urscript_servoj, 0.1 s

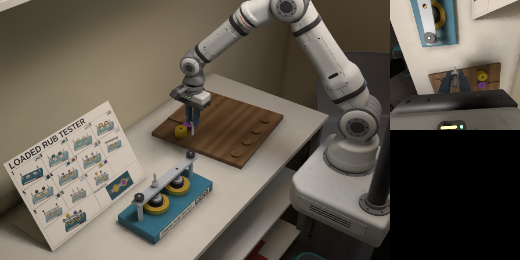R joints -15 32 105 -1 43 -74, 568 136 198, 1 -1 -100, 100 -1 1, 19. Torso joints 537. Base. Camera -286 1307 1203, 47 -66 -58, -81 -59 1
servoj([-0.2657, 0.5583, 1.8323, -0.0165, 0.7435, -1.2869])
rq_move(212)
set_torso([0.537])
set_base([0.000, 0.000, 0.0000])

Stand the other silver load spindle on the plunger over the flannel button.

servoj([-0.3695, 0.5415, 1.8292, -0.0101, 0.7655, -1.1882])
rq_move(233)
